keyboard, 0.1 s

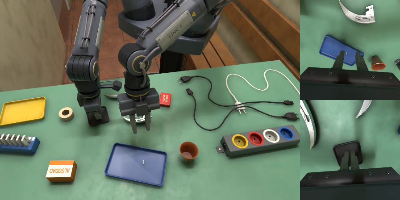R -174 617 433, 2 100 0, 20 0 -98, 4. L -16 546 338, 7 95 -30, 96 2 28, 31. Camera 1436, 2 77 63, 100 -2 0

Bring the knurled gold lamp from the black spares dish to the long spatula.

R> r1 e4 x4 L> a3 w20 i3 q3 j1
